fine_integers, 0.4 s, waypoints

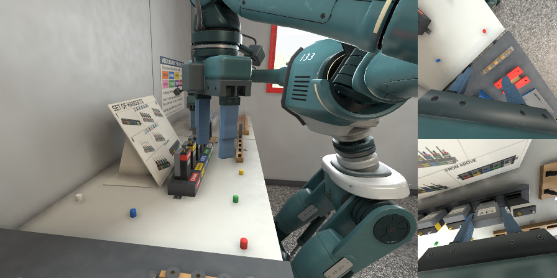R 477 -204 158, 0 0 -100, 0 -100 0, 55. L 327 395 252, 0 0 -100, -56 83 0, 67. Base. Camera 288 727 346, 13 -96 -26, -99 -14 2
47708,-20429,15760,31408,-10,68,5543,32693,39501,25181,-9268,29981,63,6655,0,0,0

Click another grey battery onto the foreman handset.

47669,-20403,13435,31406,-7,42,4551,32690,39508,25179,-9268,29983,64,6655,15,12,1
